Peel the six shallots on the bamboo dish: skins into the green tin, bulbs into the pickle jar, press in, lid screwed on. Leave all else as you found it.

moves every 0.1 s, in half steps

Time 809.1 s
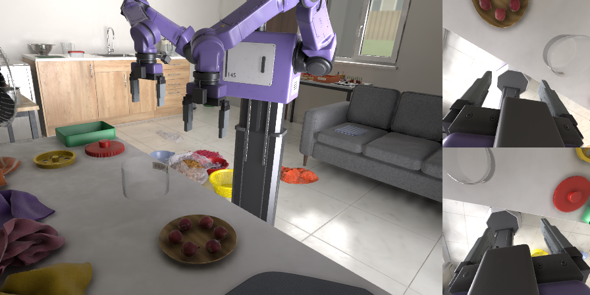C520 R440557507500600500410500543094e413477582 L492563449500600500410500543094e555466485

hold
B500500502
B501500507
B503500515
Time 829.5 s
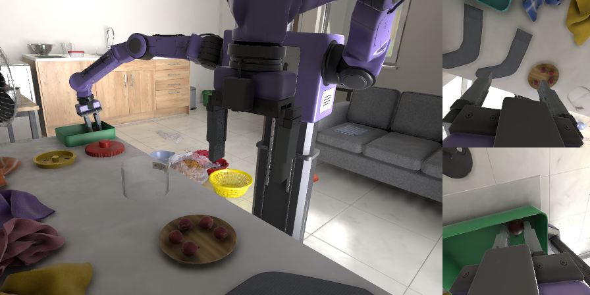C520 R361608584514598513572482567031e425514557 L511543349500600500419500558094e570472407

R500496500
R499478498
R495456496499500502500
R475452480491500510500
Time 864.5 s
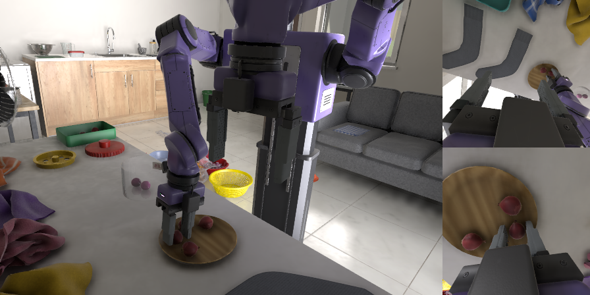C520 R480609396492599492427488433039e471502465 L511543349500600500419500558094e570472407

hold
R500500500500500500497
hold
R500498500500500500497
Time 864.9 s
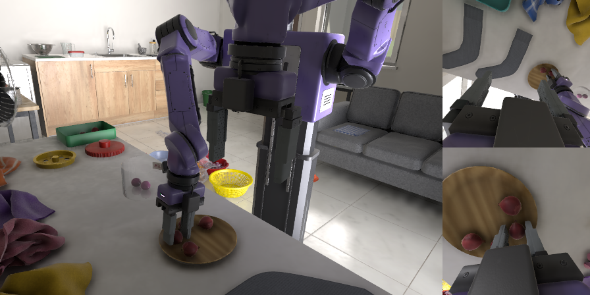C520 R480609396492599492427488433033e471502465 L511543349500600500419500558094e570472407

hold
R500498500500500500497
R500500500
R500500500500500500497
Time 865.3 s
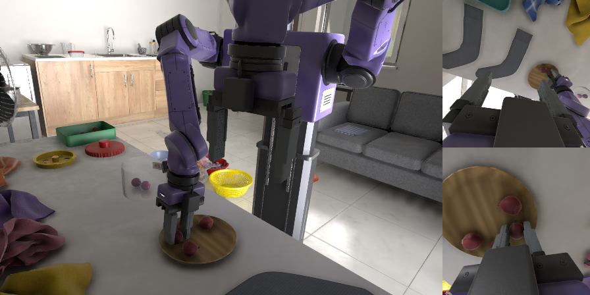C520 R480609396492599492427488433031e471502465 L511543349500600500419500558094e570472407

hold
hold
hold
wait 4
R499482502
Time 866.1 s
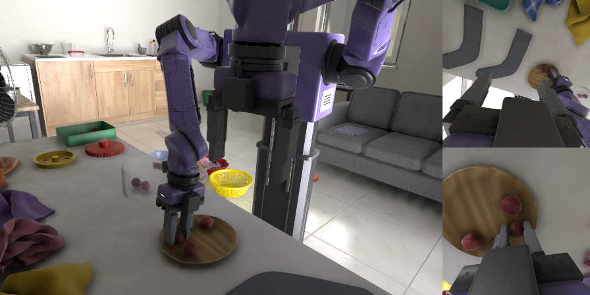C520 R480609396492599492427488433031e471502465 L511543349500600500419500558094e570472407

R498448501
R478424512498510499500
R444418533499524498500
R408436555499540496500e440428551
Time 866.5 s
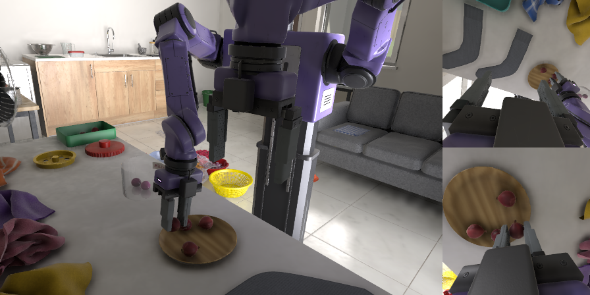C520 R477599398491599492424488437031e469494468 L511543349500600500419500558094e570472407

R380460572500552494500
R365482580500560492500
R360494582500562492500
R363498585500564492500
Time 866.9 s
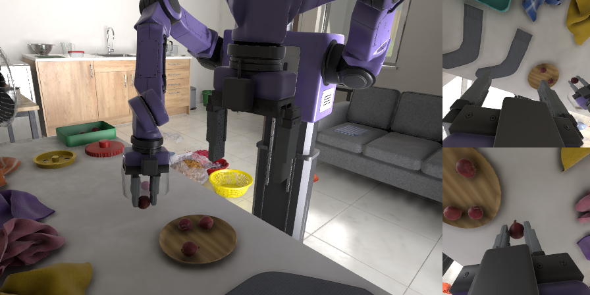C520 R456594410493600494407491463031e457485477 L511543349500600500419500558094e570472407

R366496589500564494500
R371496594500564494500e438480565
R371496599500564494500
R374498604502566494500
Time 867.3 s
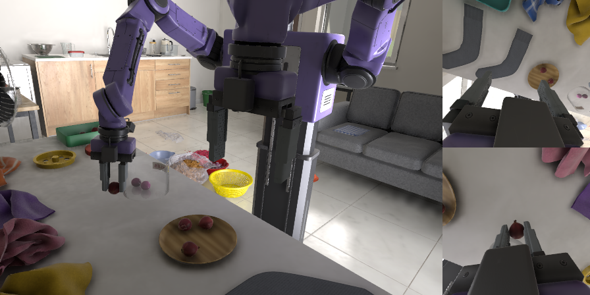C520 R434594424495600495400495499031e447481488 L511543349500600500419500558094e570472407

R377498607502566494500
R381496608502566494500
R386496611502566494500
R389496616504568495500
